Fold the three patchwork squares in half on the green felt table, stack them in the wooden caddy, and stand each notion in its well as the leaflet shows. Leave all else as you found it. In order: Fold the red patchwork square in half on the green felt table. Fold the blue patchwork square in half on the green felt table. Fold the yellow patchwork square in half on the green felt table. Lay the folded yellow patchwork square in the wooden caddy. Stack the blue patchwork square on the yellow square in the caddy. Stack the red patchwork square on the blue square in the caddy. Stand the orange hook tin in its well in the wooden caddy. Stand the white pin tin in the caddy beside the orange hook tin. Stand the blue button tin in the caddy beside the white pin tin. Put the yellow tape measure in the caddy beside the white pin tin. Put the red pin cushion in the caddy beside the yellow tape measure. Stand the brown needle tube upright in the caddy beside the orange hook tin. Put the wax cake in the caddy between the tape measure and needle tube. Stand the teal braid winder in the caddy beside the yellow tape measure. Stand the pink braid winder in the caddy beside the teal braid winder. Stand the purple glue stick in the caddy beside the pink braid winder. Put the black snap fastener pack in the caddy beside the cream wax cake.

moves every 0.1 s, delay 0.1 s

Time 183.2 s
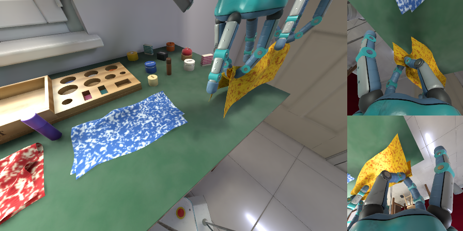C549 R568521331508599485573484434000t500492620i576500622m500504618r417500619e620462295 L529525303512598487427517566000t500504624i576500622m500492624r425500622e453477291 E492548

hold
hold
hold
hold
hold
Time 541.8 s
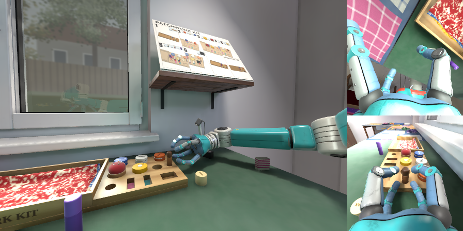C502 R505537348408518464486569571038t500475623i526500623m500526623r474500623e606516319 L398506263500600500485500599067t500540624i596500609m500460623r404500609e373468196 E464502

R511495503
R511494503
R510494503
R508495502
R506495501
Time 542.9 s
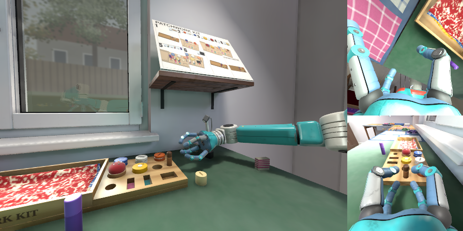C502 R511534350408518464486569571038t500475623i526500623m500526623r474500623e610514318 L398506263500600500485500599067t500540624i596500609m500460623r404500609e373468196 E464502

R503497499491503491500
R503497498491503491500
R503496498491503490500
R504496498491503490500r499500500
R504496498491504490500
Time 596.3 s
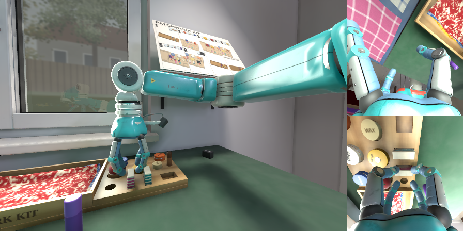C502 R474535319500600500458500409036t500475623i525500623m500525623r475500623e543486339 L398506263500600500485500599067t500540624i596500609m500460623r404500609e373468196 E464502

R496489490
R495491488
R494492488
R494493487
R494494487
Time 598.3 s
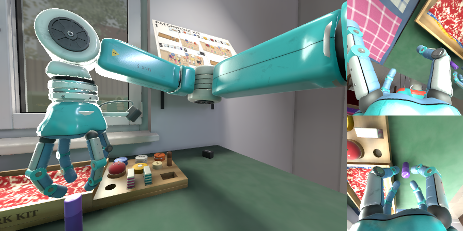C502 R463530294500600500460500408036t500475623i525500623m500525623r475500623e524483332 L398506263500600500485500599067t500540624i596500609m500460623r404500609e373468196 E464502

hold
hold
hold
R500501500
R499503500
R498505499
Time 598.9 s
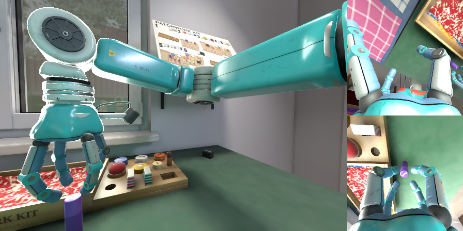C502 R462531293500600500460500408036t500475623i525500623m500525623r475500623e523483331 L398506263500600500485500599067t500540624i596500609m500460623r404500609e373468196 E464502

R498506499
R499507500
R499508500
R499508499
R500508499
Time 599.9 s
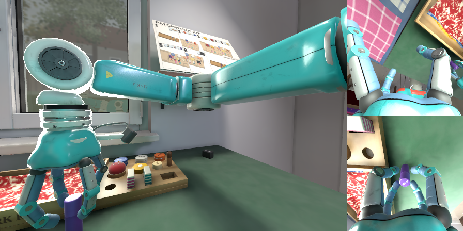C502 R461540293500600500460500408036t500475623i525500623m500525623r475500623e522488331 L398506263500600500485500599067t500540624i596500609m500460623r404500609e373468196 E464502

R500504500
R501502499
R501500499
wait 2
Rt500505500i495500500m500495500r504500500
hold
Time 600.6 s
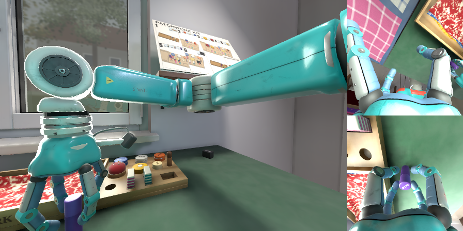C502 R461542293500600500460500408036t500475623i525500623m500525623r475500623e522490331 L398506263500600500485500599067t500540624i596500609m500460623r404500609e373468196 E464502

Rt500505500m500495500r504500500
Rt500505500i495500500m500494500r504500500
Rt500505500i495500500m500495500r504500500
Rt500505500i495500500m500494500r504500500
Rt500505500i495500500m500494500r504500500
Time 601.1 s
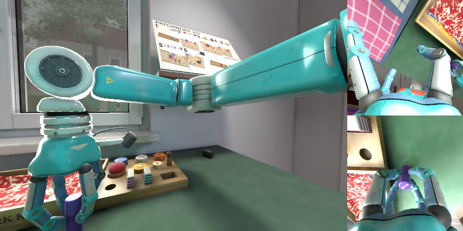C502 R461542293500600500460500408021t500483623i518500623m500517624r481500623e522490331 L398506263500600500485500599067t500540624i596500609m500460623r404500609e373468196 E464502

Rt500500499i495500500m500499499r504500500
Rt500500499i499500500r505500500
Rt500505498i495500498m500492497r504500498
Rt500512495i486500492m500483492r513500493
Rt500517492i478500487m500475487r520500488
Rt500513493i482500490m500480489r516500491
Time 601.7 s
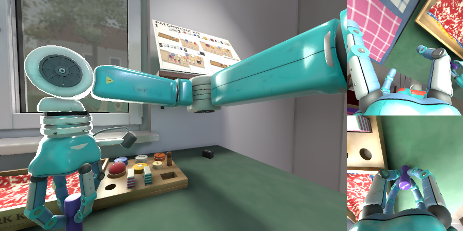C502 R461542293500600500460500408017t500485623i515500623m500516624r484500623e522490331 L398506263500600500485500599067t500540624i596500609m500460623r404500609e373468196 E464502

hold
Rm500481490
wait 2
R501496499
R501492499
R501490500
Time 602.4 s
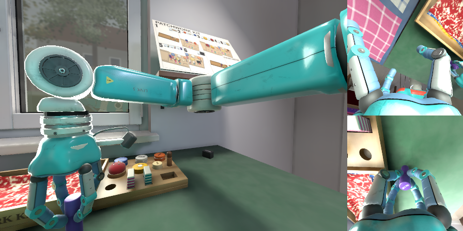C502 R461542293500600500460500408016t500486623i515500623m500515624r485500622e522490331 L398506263500600500485500599067t500540624i596500609m500460623r404500609e373468196 E464502

R501490500
R502490501
R504490502500501500500
R507490505
R509491507
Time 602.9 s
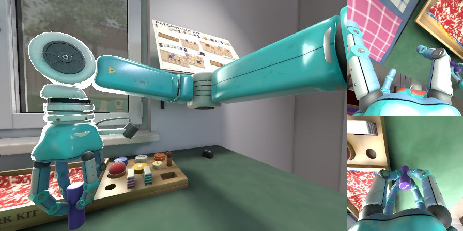C502 R462537294500600500460500408016t500486623i515500623m500515624r485500622e523487331 L398506263500600500485500599067t500540624i596500609m500460623r404500609e373468196 E464502

R509492509
R509493510
R508494510
R506496511
R503497513
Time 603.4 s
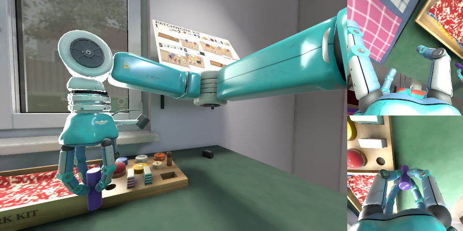C502 R466533299500600500459500409016t500486623i515500623m500515624r485500622e529485334 L398506263500600500485500599067t500540624i596500609m500460623r404500609e373468196 E464502

R501497515
R500497515
R499497515
R498498513
R498500512
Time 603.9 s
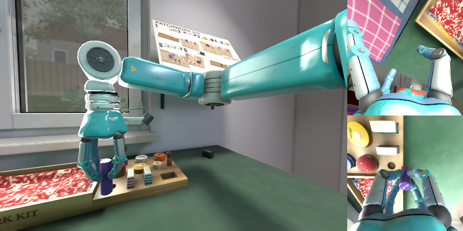C502 R467533307500600500459500409016t500486623i515500623m500515624r485500622e532484336 L398506263500600500485500599067t500540624i596500609m500460623r404500609e373468196 E464502

R498501511
R497502510
R497502508
R497502507
R498502506
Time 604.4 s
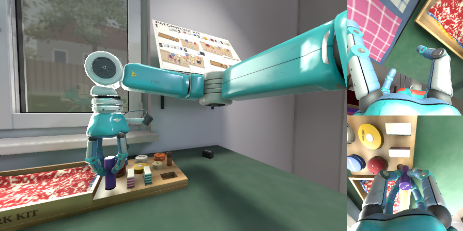C502 R465534313500600500459500409016t500486623i515500623m500515624r485500622e533485336 L398506263500600500485500599067t500540624i596500609m500460623r404500609e373468196 E464502

R498502505
hold
hold
hold
hold
R500499500
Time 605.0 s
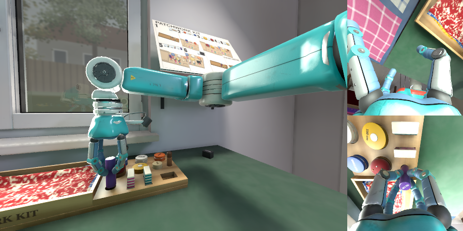C502 R464535316500600500459500409016t500486623i515500623m500515624r485500622e533485336 L398506263500600500485500599067t500540624i596500609m500460623r404500609e373468196 E464502

hold
R500499500
R500500500
hold
R501501499
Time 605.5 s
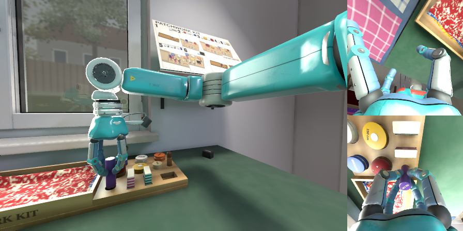C502 R464536316500600500459500409016t500486623i515500623m500515624r485500622e533485336 L398506263500600500485500599067t500540624i596500609m500460623r404500609e373468196 E464502

R501501499
R501501499
R500501499
R500502499
R501502500
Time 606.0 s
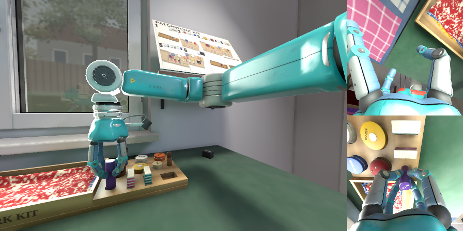C502 R464537316500600500459500409016t500486623i515500623m500515624r485500622e533486336 L398506263500600500485500599067t500540624i596500609m500460623r404500609e373468196 E464502

R501501500
R501501499
R500502499
hold
R501501500
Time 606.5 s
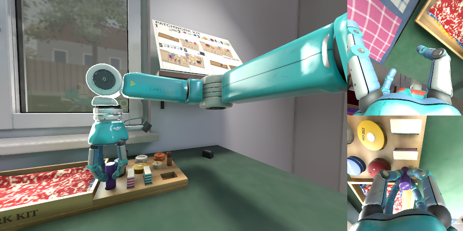C502 R464539316500600500459500409016t500486623i515500623m500515624r485500622e533487336 L398506263500600500485500599067t500540624i596500609m500460623r404500609e373468196 E464502

R501501499
R501501499
R500501500
R500501500t500512494m501481490r516500491
Rt500514493i480500488m501479488r518500489
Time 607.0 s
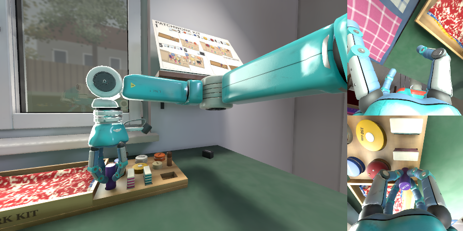C502 R464540316500600500459500409016t500486623i515500623m500515623r485500622e533488336 L398506263500600500485500599067t500540624i596500609m500460623r404500609e373468196 E464502

R500499499t500515492i478500487m501477487r520500488
Rt500516492i477500486m501476486r521500487
Rt500516491m501476486
R501499500m501476486
Rm501476486
hold
Rt500511494i483500491m501483491r515500492
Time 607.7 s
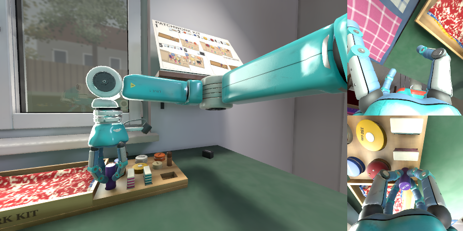C502 R464540316500600500459500409017t500485623i515500623m500515624r484500622e533488336 L398506263500600500485500599067t500540624i596500609m500460623r404500609e373468196 E464502

R501499499t500503499i495500498m500495498r505500498
Rt500499500i501500500m500501500r499500500
Rt500498500i502500500m500502500r498500500
Rt500497500i503500500m500503500r497500500
Rt500496500i504500500m500505500r496500500
Rt500494500i506500500m500506500r493500500
Rr495500501
Rr498500501
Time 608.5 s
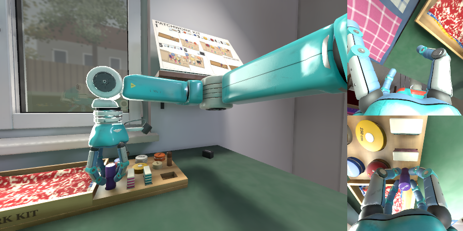C502 R464540316500600500459500409029t500479623i520500623m500521624r478500623e533488336 L398506263500600500485500599067t500540624i596500609m500460623r404500609e373468196 E464502

Rm500501499
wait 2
R500494499t500496500i505500500m500504500r495500500
R500489499t500489500i511500500m500511501r489500500
R501487500
R501487500m500508500
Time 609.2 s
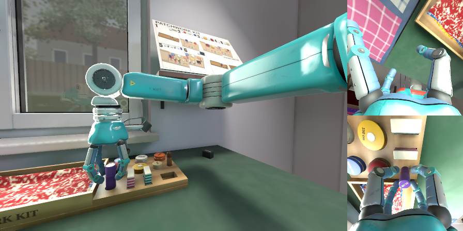C502 R464538316500600500459500409040t500473623i526500623m500526623r474500624e533487336 L398506263500600500485500599067t500540624i596500609m500460623r404500609e373468196 E464502

R501487499
R502486499
R505484499
R508484499
R510489500
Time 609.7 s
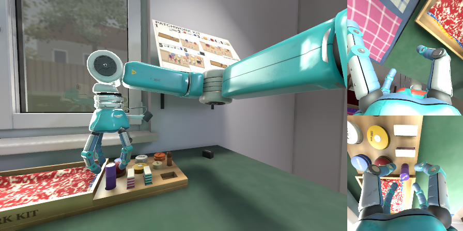C502 R465531316500600500459500409054t500466623i533500623m500534623r467500624e533483336 L398506263500600500485500599067t500540624i596500609m500460623r404500609e373468196 E464502

R512495500
R514498501
R516499503
R518499505
R520499506
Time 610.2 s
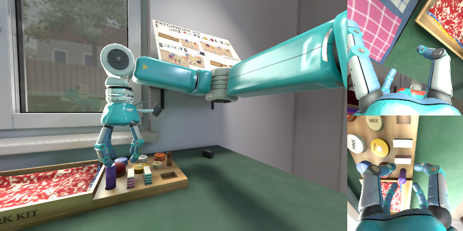C502 R471528317500600500460500409054t500466623i533500623m500534623r466500624e540482338 L398506263500600500485500599067t500540624i596500609m500460623r404500609e373468196 E464502

R521499506
R522500507
R522500507
R521500507
R521501507
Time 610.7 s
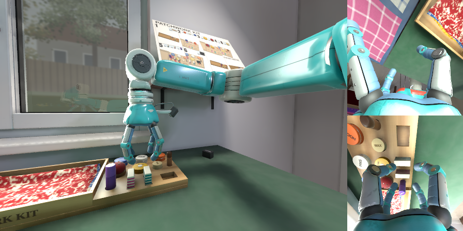C502 R483529321500600501459501409054t500466623i533500623m500534623r466500624e551482340 L398506263500600500485500599067t500540624i596500609m500460623r404500609e373468196 E464502

R521501507
R522501507
R522502507
R522503507
R523503507
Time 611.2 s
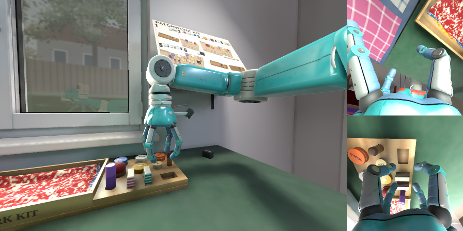C502 R494530325500600501459501409054t500466623i533500623m500534623r466500624e564482341 L398506263500600500485500599067t500540624i596500609m500460623r404500609e373468196 E464502

R522503508
R522503509499501500500
R521503510499502500500
R520503511500503500500
R519503513500503500500
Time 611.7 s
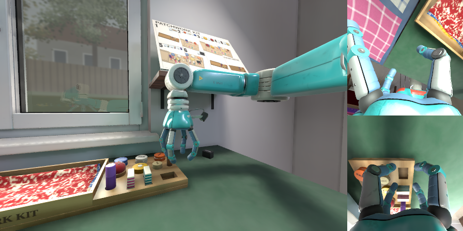C502 R506533330500600500458500409054t500466623i533500623m500534623r466500624e577481339 L398506263500600500485500599067t500540624i596500609m500460623r404500609e373468196 E464502

R519502514500503500500
R519503515500504500500
R518503516500504500500
R517503516500504500500
R516502516501504500500
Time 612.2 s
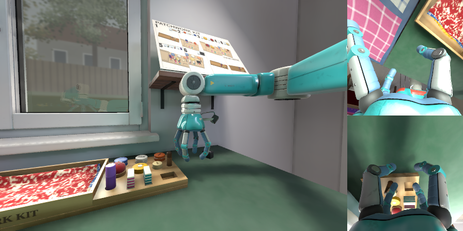C502 R516535338500600500452500412054t500466623i533500623m500534623r466500624e588480336 L398506263500600500485500599067t500540624i596500609m500460623r404500609e373468196 E464502

R516503516501504500500
R516502516500504500500
R516502516500504500500
R515502516500504500500
R514501516500505500500
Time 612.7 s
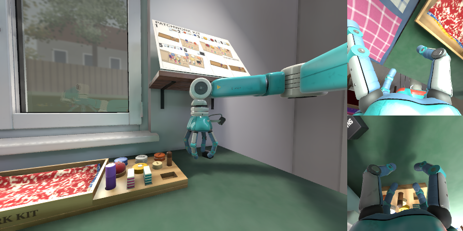C502 R524537348500600500446500416054t500466623i533500623m500534623r466500624e595479333 L398506263500600500485500599067t500540624i596500609m500460623r404500609e373468196 E464502

R514501516500505500500
R514500516500504500500
R513500516500504500500
R511500516500504500500
R510500516501504500500
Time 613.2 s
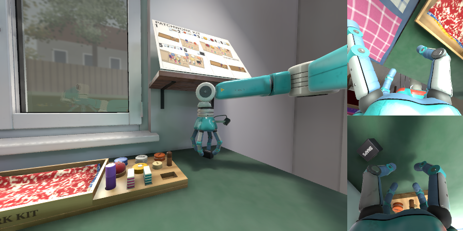C502 R532538357500600500439500421054t500466623i533500623m500534623r466500624e599478331 L398506263500600500485500599067t500540624i596500609m500460623r404500609e373468196 E464502

R510499516501504500500
R510499516500504500500
R508499516500504501500
R507499515500504501500
R506499514500504500500
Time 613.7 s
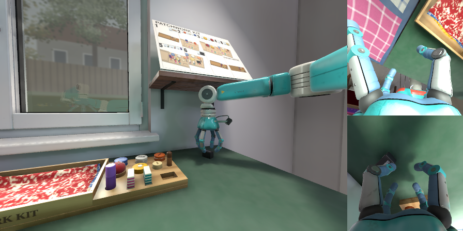C502 R537539366500600500433500426054t500466623i533500623m500534623r466500624e599478331 L398506263500600500485500599067t500540624i596500609m500460623r404500609e373468196 E464502

R505500514500504500500
R504500513501503500500
R504500511501503500500
R503500510500503500500
R502500510
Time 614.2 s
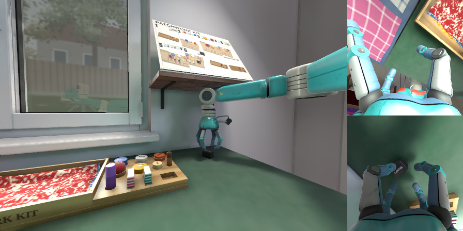C502 R539539374500600500428500431054t500466623i533500623m500534623r466500624e598480332 L398506263500600500485500599067t500540624i596500609m500460623r404500609e373468196 E464502

R501501509
R500502508
R500501505
hold
hold
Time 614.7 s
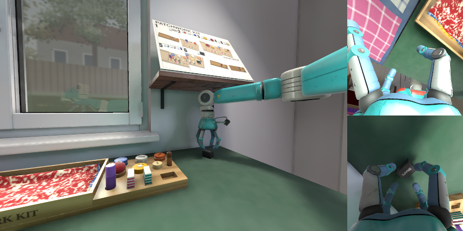C502 R539541379500600500427500432054t500466623i533500623m500534623r466500624e595481333 L398506263500600500485500599067t500540624i596500609m500460623r404500609e373468196 E464502

hold
R501500498
R502502498
R502503498
R502504498
R501505498
